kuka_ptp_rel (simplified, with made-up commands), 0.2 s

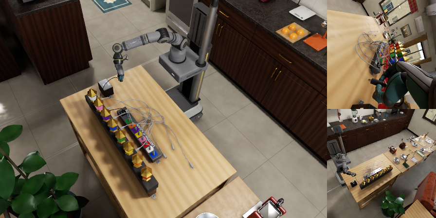R joints -18 45 -40 69 -103 -72 64, 621 67 136, 29 5 -96, 23 97 12, 3, tips 15 26 91, 15 46 92, 6 37 53. Torso joints 491. Base. Camera 1127 1196 1444, -38 -47 -80, -82 57 5

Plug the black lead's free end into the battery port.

PTP_REL {A1 1.90, A2 -0.33, A3 0.81, A4 -0.02, A5 2.46, A6 1.76, A7 -8.74}
GRIP(0.0)
